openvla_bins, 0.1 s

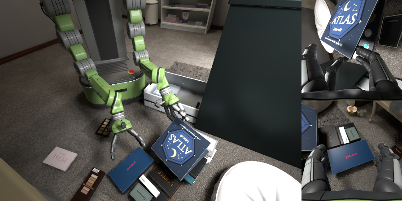R -107 235 678, 30 95 -6, -89 25 -39, 126, tips 18 -74 147, 18 74 147, -18 74 147, -18 -74 147. L 143 104 736, 42 91 4, -47 18 87, 80, tips 17 7 148, 18 -89 139, -18 -14 149, -18 19 147. Camera 783, -2 -74 -67

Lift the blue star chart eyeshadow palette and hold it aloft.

128 126 126 128 128 128 255 128 128 128 128 128 128 128 128 128 128 128 128 128 128 128 128 128 128 158 129 130 127 128 128 128 128 128 128 128 128 128
